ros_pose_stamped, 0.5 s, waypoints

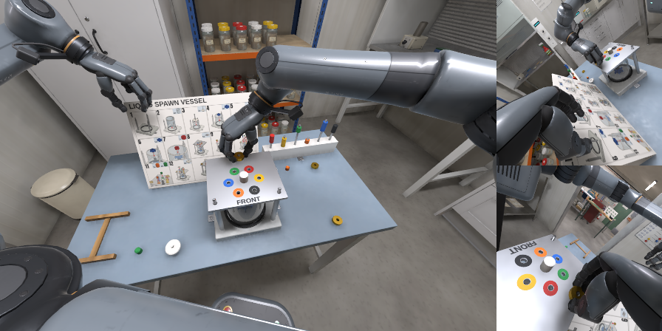R 467 103 196, -4 5 -100, -52 85 6, 19, tips 17 26 123, 25 63 124, 6 61 124, -14 43 57. L 523 420 281, 0 0 -100, -33 94 0, 40, tips 16 -18 123, 26 -75 125, 6 -75 125, -13 -40 67. Base. Head 10 48. Camera 128 14 540, 66 12 -74, 18 -98 0
right_pose: {position: {x: 0.4666, y: 0.1031, z: 0.1959}, orientation: {x: 0.270, y: -0.963, z: -0.027, w: 0.012}}
right_gripper: {position: 0.0194}
right_thumb: {thumb_x: 0.0167, thumb_y: 0.0261, thumb_z: 0.1231}
right_index: {index_x: 0.0249, index_y: 0.0628, index_z: 0.1244}
right_middle: {middle_x: 0.0056, middle_y: 0.0612, middle_z: 0.1241}
right_ring: {ring_x: -0.0135, ring_y: 0.0425, ring_z: 0.0566}
left_pose: {position: {x: 0.5229, y: 0.4204, z: 0.2809}, orientation: {x: 0.169, y: -0.986, z: 0.002, w: 0.002}}
left_gripper: {position: 0.0399}
left_thumb: {thumb_x: 0.0165, thumb_y: -0.0184, thumb_z: 0.1234}
left_index: {index_x: 0.0261, index_y: -0.0747, index_z: 0.1247}
left_middle: {middle_x: 0.0056, middle_y: -0.0748, middle_z: 0.1249}
left_ring: {ring_x: -0.0131, ring_y: -0.0404, ring_z: 0.0665}
base: {forward: 0.0000, left: 0.0000, turn_left: 0.000}
head: {pan: 0.179, tilt: 0.839}

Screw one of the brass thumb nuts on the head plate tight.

right_pose: {position: {x: 0.4652, y: 0.1023, z: 0.1966}, orientation: {x: 0.211, y: -0.977, z: -0.027, w: 0.011}}
right_gripper: {position: 0.0044}
right_thumb: {thumb_x: 0.0231, thumb_y: 0.0612, thumb_z: 0.1089}
right_index: {index_x: 0.0230, index_y: 0.0431, index_z: 0.1165}
right_middle: {middle_x: 0.0056, middle_y: 0.0465, middle_z: 0.1169}
right_ring: {ring_x: -0.0134, ring_y: 0.0422, ring_z: 0.0568}
left_pose: {position: {x: 0.5226, y: 0.4209, z: 0.2811}, orientation: {x: 0.169, y: -0.986, z: 0.002, w: 0.001}}
left_gripper: {position: 0.0403}
left_thumb: {thumb_x: 0.0166, thumb_y: -0.0176, thumb_z: 0.1232}
left_index: {index_x: 0.0259, index_y: -0.0749, index_z: 0.1247}
left_ring: {ring_x: -0.0133, ring_y: -0.0404, ring_z: 0.0666}
